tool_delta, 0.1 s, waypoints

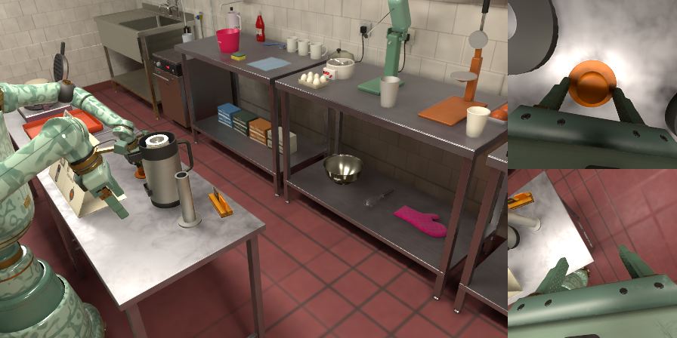R -358 560 804, 30 94 13, 37 1 -93, 88. L -539 894 1525, 15 98 12, 63 0 -78, 75. Base. Camera 925, -3 52 85, 100 6 0

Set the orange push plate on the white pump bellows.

R501500501500500499500 L500501504500500500500 B500500500
